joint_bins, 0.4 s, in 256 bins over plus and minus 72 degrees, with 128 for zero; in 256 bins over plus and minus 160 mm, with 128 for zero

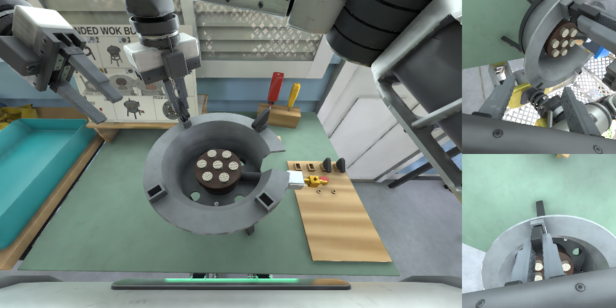R joints 106 -9 -89 66 106 -95 35, 418 116 290, -1 0 -100, 65 -76 -1, 11. L joints 105 68 -89 101 141 -96 35, 350 225 334, -33 -59 -74, 0 -78 63, 62. Torso joints 419. Base. Head 0 52. Camera 115 0 497, 62 0 -79, 0 -100 0

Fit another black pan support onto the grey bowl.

126 128 127 130 127 130 129 1 128 128 128 128 128 128 128 144 128 128 128 128 128 128
